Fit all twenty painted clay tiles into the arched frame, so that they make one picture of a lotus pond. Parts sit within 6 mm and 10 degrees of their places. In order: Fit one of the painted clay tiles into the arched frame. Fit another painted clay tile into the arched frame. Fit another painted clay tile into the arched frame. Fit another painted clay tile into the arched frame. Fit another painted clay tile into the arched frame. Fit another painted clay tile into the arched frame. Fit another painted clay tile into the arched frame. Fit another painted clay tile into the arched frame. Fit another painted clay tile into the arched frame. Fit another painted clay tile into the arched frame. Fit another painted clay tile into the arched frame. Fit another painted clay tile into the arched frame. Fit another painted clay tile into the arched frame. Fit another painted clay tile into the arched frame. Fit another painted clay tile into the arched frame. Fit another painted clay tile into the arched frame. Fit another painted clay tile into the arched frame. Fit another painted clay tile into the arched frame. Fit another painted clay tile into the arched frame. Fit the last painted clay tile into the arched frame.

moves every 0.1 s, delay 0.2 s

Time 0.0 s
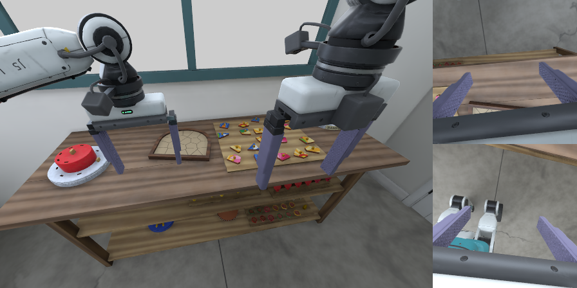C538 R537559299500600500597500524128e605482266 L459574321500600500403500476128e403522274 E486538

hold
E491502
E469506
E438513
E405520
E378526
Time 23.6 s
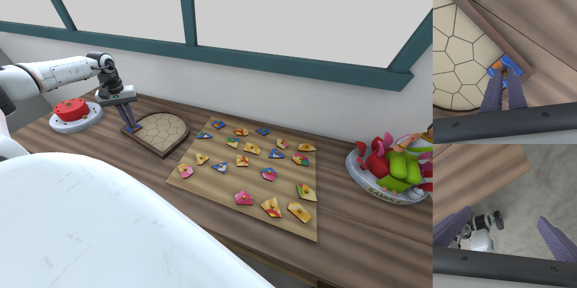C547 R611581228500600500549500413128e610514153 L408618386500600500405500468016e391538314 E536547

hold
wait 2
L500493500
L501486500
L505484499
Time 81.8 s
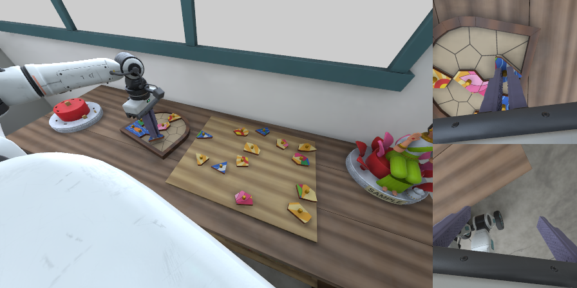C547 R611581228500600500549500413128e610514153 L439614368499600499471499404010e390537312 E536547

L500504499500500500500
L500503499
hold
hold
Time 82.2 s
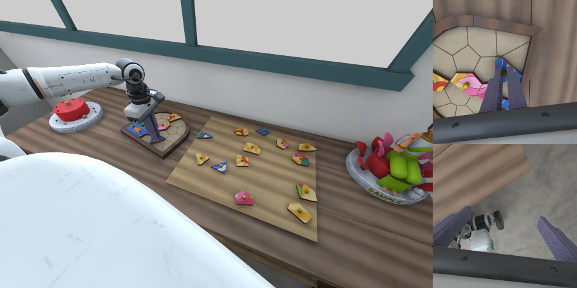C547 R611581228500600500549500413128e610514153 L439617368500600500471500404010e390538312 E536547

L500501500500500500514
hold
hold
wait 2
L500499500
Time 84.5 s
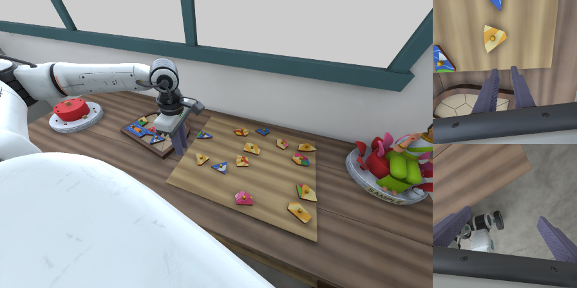C547 R611581228500600500549500413128e610514153 L473609342499600501471500404024e399537321 E536547

L544500466e540498523
L544500466e544499521
L543502467e548500519
L543503467
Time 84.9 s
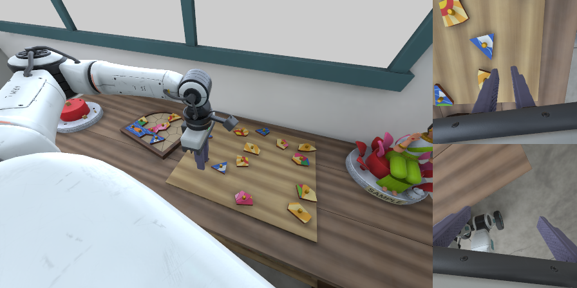C547 R611581228500600500549500413128e610514153 L492609327499600501471500404024e415537332 E536547

L543505467
L542506468
L535506473
L527505480
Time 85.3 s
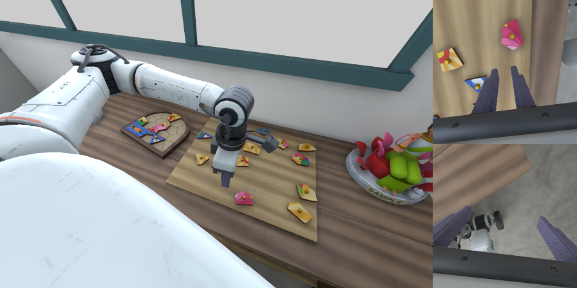C547 R611581228500600500549500413128e610514153 L511611312499600500471500404024e439538339 E536547

L517505487
L509504493
L504502497
hold
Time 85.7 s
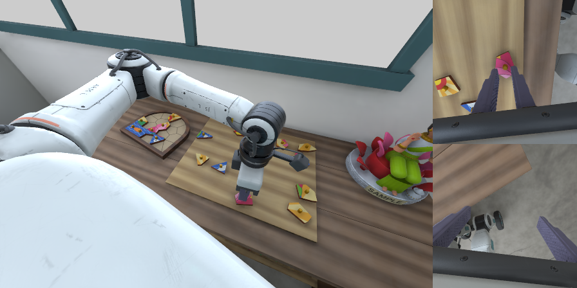C547 R611581228500600500549500413128e610514153 L521613304499600500471500404024e455540339 E536547

hold
hold
L500504500
L500508500
L500511500
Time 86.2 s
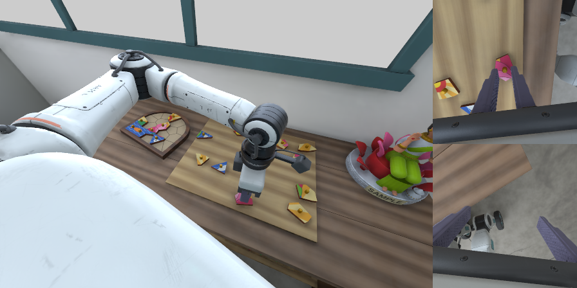C547 R611581228500600500549500413128e610514153 L522613304500600500471500404024e456540339 E536547

L500511500
L500507500
L500503500500500500484
L500502500
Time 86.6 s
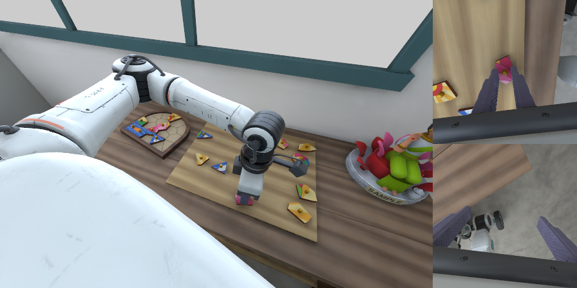C547 R611581228500600500549500413128e610514153 L522617304500600500471500404024e456542339 E536547

L500502500
hold
L500501500500500500496
hold
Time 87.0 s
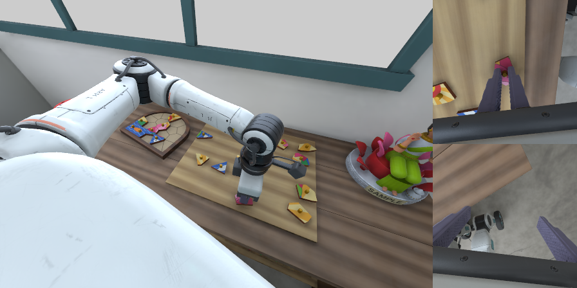C547 R611581228500600500549500413128e610514153 L522619304500600500471500404014e456543339 E536547

L500501500500500500496
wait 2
L500495500e499493501
L499488501
L496483504500501500500
L491482508500502500500
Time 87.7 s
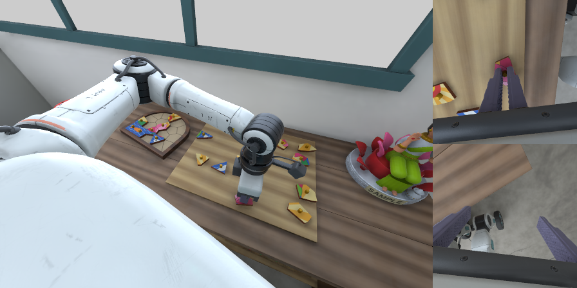C547 R611581228500600500549500413128e610514153 L522618304500600500471500404010e456542339 E536547

L482484516500504500500
L474487524500505500500
L466489531500505500500
L461491536500505501500
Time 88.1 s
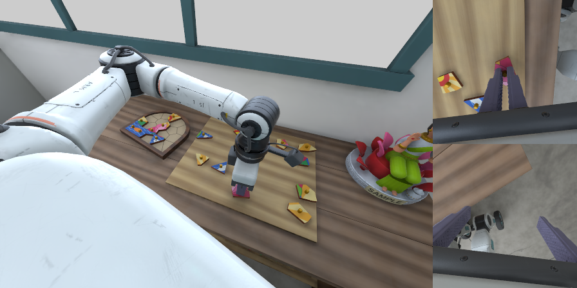C547 R611581228500600500549500413128e610514153 L519611306500600500469500405010e450538339 E536547

L459495538500505501500
L460498538500505501500
L459500538500506501500
L459500538501506500500
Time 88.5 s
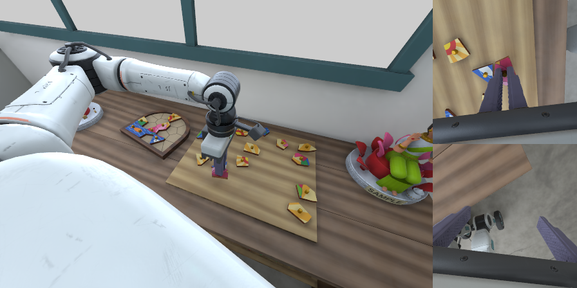C547 R611581228500600500549500413128e610515153 L502607323500600500461500408010e427537336 E536547

L459500538501505500500
L459500538500505501500
L459500538500506501500
L459500538501506500500
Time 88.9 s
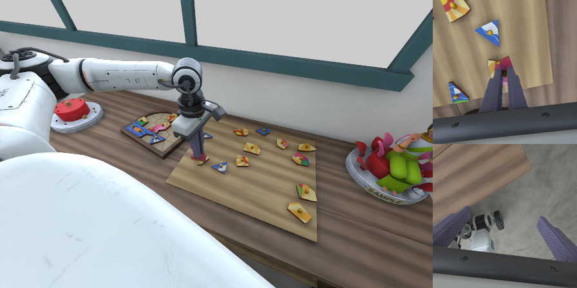C547 R611581228500600500549500413128e610515153 L484607340501600500453500412010e409537328 E536547

L459501538501505500500
L459502538501505501500
L460504538501506501500
L461505536501506501500
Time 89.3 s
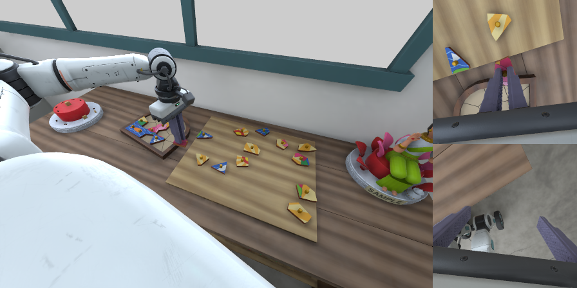C547 R611581228500600500549500413128e610515153 L468607354501600499447500415010e399537321 E536547

L467506530501505500500
L475506523501505500500
L485504515500504501500
L492503509500502501500
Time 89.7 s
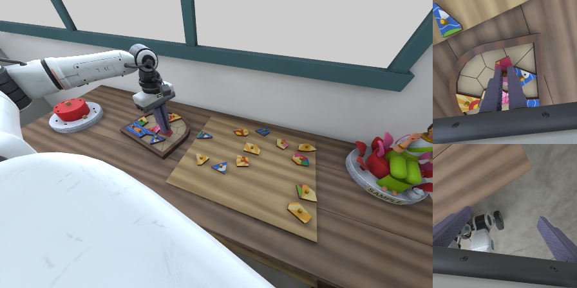C547 R611581228500600500549500413128e610514153 L450609370500600500440500420010e396538318 E536547

L496502504
hold
hold
hold
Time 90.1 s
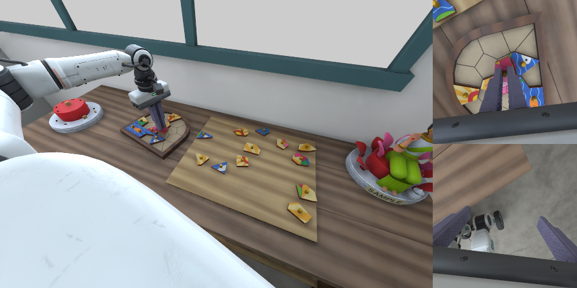C547 R611581228500600500549500413128e610514153 L444611376500600500437500423010e396538319 E536547

L500505500
L500510499
L500512500
L500510500
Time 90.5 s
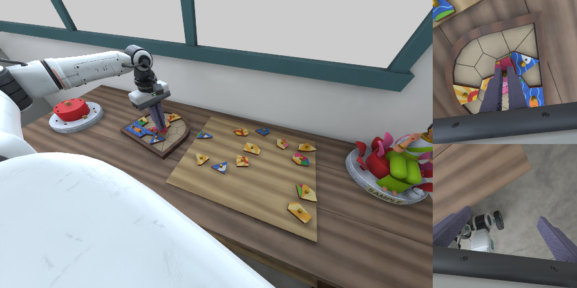C547 R611581228500600500549500413128e610514153 L444612376500600500437500423010e396538319 E536547

L500508500
L499506500e499497501
L498504500
L499503501
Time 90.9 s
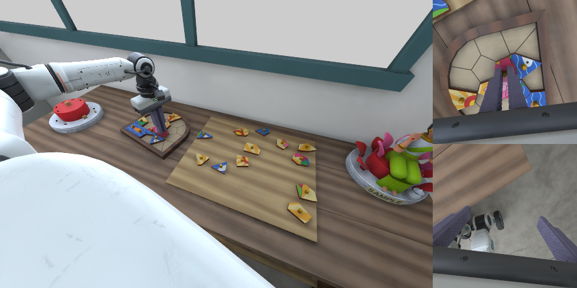C547 R611581228500600500549500413128e610514153 L444616376500600500437500423010e396539319 E536547

hold
L500501500500501500500
hold
hold
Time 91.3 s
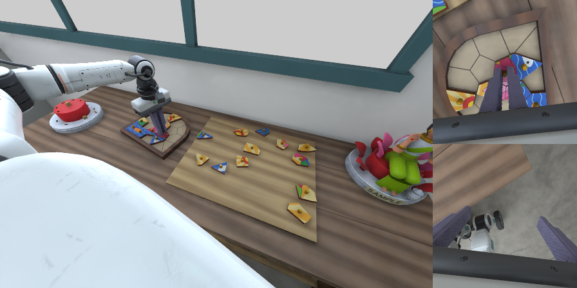C547 R611582228500600500549500413128e610515153 L443618376500600500437500423010e396538319 E536547

L499501500500500500514
hold
hold
hold
hold
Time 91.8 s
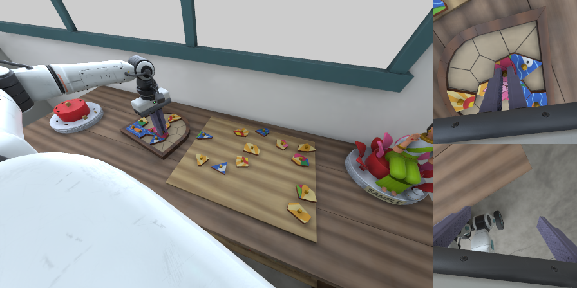C547 R611582228500600500549500413128e610515153 L443618376500600500436500423011e396539319 E536547

L501499500
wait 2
L500500500
L500499500
L500493500
L501486500500499500500
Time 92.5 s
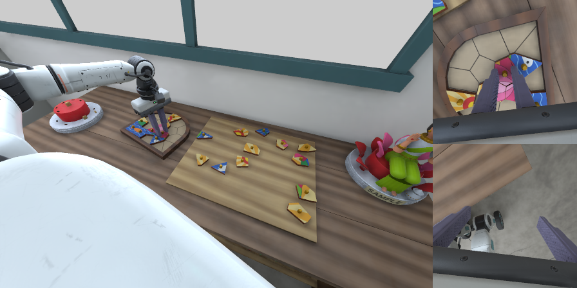C547 R611582228500600500549500413128e610515153 L443618376500600500436500423024e396538319 E536547

L505484499500496500500
L511486497500493500500
L521489495500488500500
L531492493500484500500
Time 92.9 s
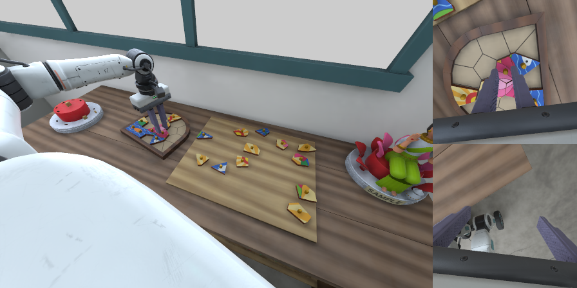C547 R611582228500600500549500413128e610515153 L445612376500600500439500420024e396538319 E536547

L540496492500482500500
Re499500500 L546499490500481500500e523498517
L549500489500481500500
L549499490500481500500
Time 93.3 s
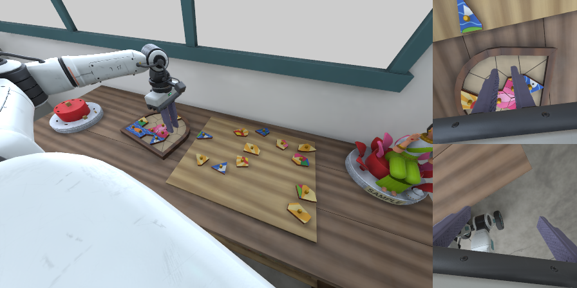C547 R611581228500600500549500413128e610514153 L459610373500600500460500408024e401538323 E536547

L549500489500481499500
L549501489500481499500
L549501489500481499500
L549500490500481500500
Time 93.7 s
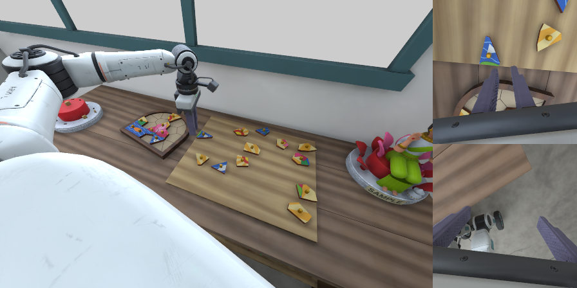C547 R611581228500600500549500413128e610514153 L478609368500600500485500401024e414537331 E536547

L549500490500481500500e539498513
L549500489500481499500e540497510
L548501489500481499500
L548503489500481500500
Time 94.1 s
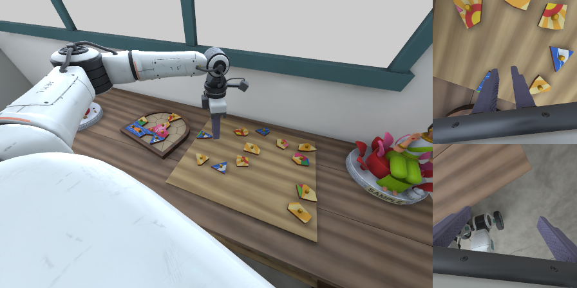C547 R611581228500600500549500413128e610514153 L503609363499600500517500401024e431537337 E536547

L548505490500481500500
L546506490501481499500
L539506492501482499500
L530505493500483499500
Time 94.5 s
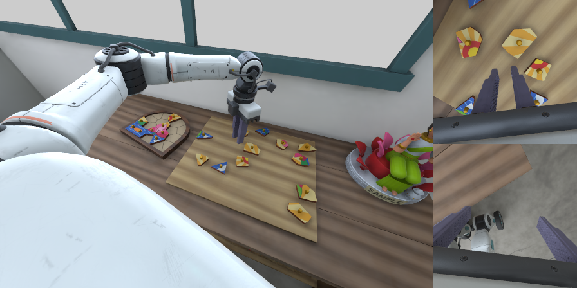C547 R611581228500600500549500413128e610514153 L524611358499600499545500411024e450538339 E536547

L519505496500487499500
L511504498500492500500
hold
hold
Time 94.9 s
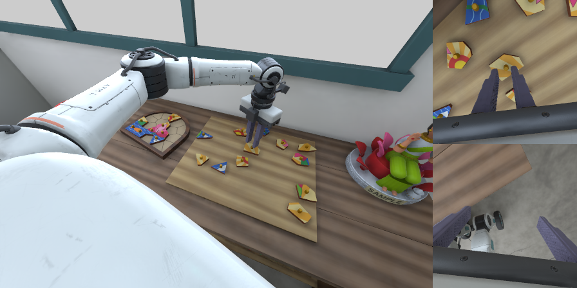C547 R611581228500600500549500413128e610514153 L535613356500600500564500423024e462539338 E536547

hold
L500500500
hold
L500504500
L500509500
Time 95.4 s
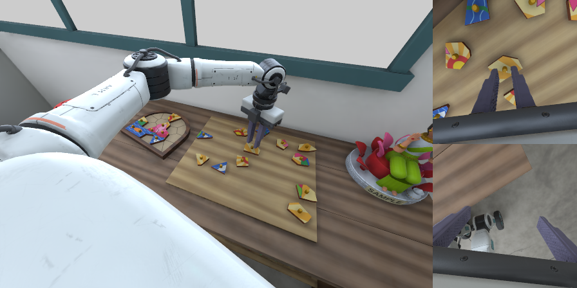C547 R611581228500600500549500413128e610514153 L536613356500600500565500424024e464540338 E536547

L500511500
L499510500
L499507500
L500503500501500500484
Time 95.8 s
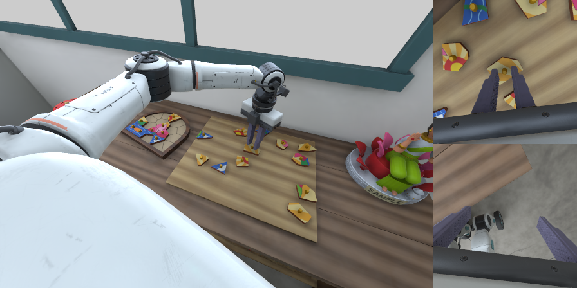C547 R611581228500600500549500413128e610514153 L536616356500600500565500424024e464541338 E536547

L501502501
L500502500500500499500
hold
L500500500
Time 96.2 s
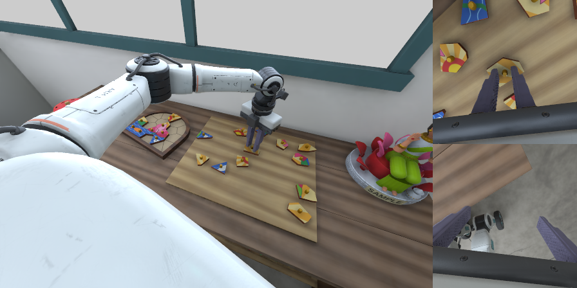C547 R611581228500600500549500413128e610514153 L536619356500600500565501424024e464542338 E536547

L501500500500500500496
hold
L500500500500500500496
hold
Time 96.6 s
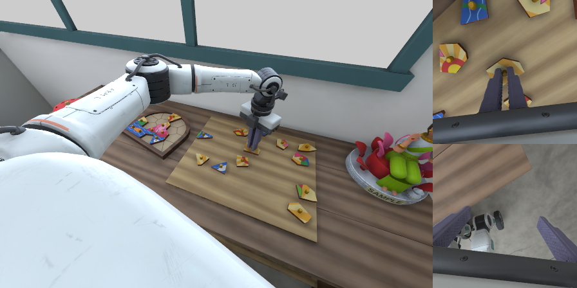C547 R611581228500600500549500413128e610514153 L536619356500600500565500424010e464542338 E536547

hold
L500494500
L499487500
L497482501500503500500
L494482503500507500500
L490484506500512501500
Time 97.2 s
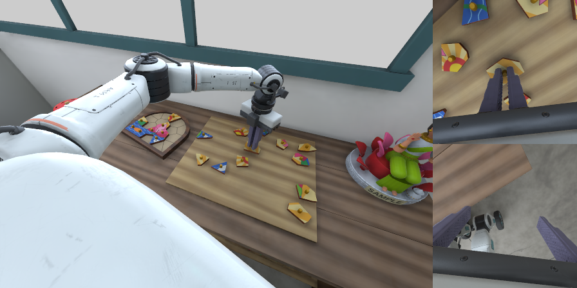C547 R611581228500600500549500413128e610514153 L536616356500600500565500424010e463541338 E536547

L485487508500516500500
L480489509499518500500
L476491511499518500500
L476495512500518500500
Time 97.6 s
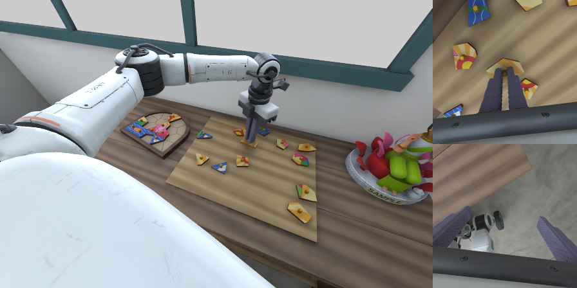C547 R611581228500600500549500413128e610514153 L533610357500600500554500416010e459538339 E536547

L475499512500518500500
L475500512500518501500
L475500512500518501500
L475500512500519500500
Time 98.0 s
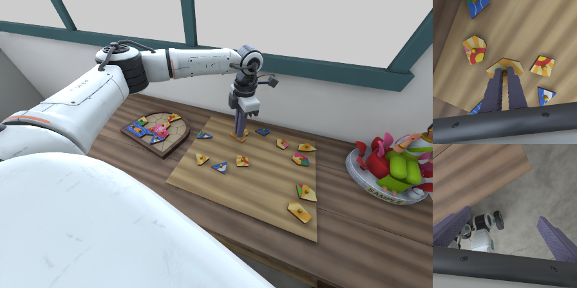C547 R611581228500600500549500413128e610514153 L521607363500600500525500403010e449537339 E536547

L475500512500519500500
L476500512500518500500
L476499512500518500500
L475499512500518500500e482497498
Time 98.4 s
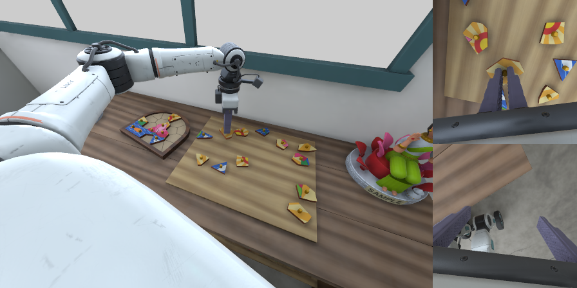C547 R611581228500600500549500413128e610514153 L511607368500600500500500400010e441537339 E536547

L475500512500518501500e484497497
L475500512500518501500e485499497
L475500512500518500500e484500497
L475499512500518500500e484500495
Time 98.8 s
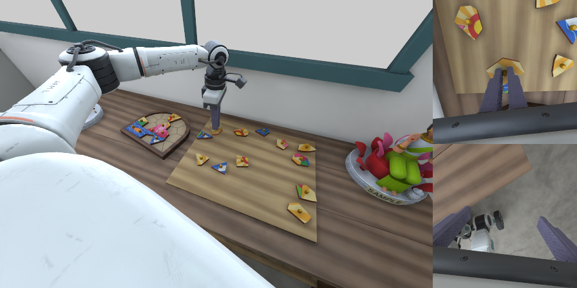C547 R611581228500600500549500413128e610514153 L501607373500600500473500404010e433537338 E536547

L476499512500519500500e486499495
L476500512500519500500
L475500513500518500500
L475500512500518501500
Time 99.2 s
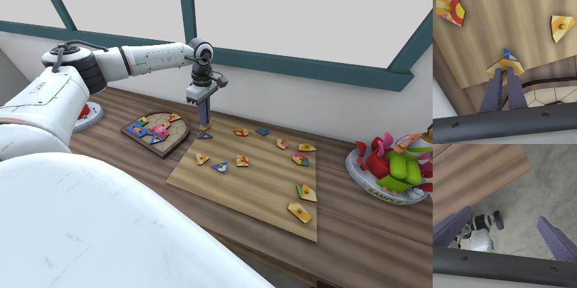C547 R611581228500600500549500413128e610514153 L488607379500600500444500417010e427536336 E536547

L476500512501519501500
L475500512501518500500
L475500512500518500500
L475500512500518500500
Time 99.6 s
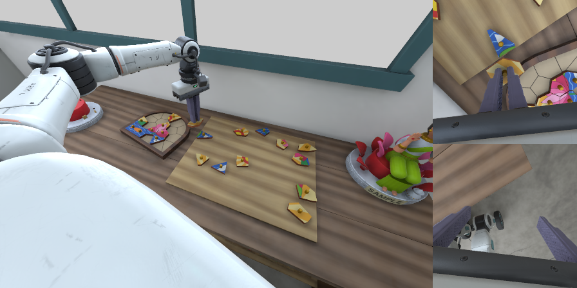C547 R611581228500600500549500413128e610514153 L477607385500600500423500436010e422537334 E536547

L476501512500519500500
L476503512500519500500
L477505511500518501500
L480506510500518501500
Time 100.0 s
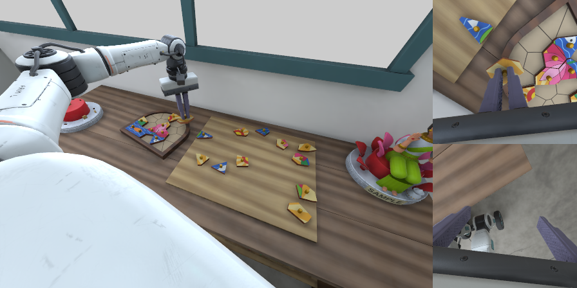C547 R611581228500600500549500413128e610514153 L466608390500600500408500460010e417537333 E536547

L484505508500517500500
L490504505501513500500
L495503502501508500500
L498502501
